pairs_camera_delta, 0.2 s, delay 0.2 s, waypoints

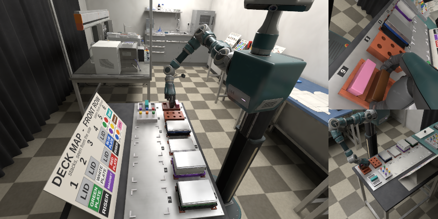R 51 -51 1117, -6 83 55, 11 55 -83, 68, tips 15 6 124, 24 89 126, 6 89 126, -10 42 56, -22 42 51. Base. Camera 613, 5 -83 -55

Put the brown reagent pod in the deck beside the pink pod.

position x=+0 y=-6 z=-3 rotation rx=-0.3 ry=+0.1 rz=-0.5 grip=+2 thumb thumb_x=+0 thumb_y=-1 thumb_z=+0 index index_x=+0 index_y=+1 index_z=-1 middle middle_x=+0 middle_y=+1 middle_z=-1 ring ring_x=+0 ring_y=-1 ring_z=+1 little little_x=+0 little_y=+0 little_z=+0 | base forward=+0 left=-1 turn_left=+0.0
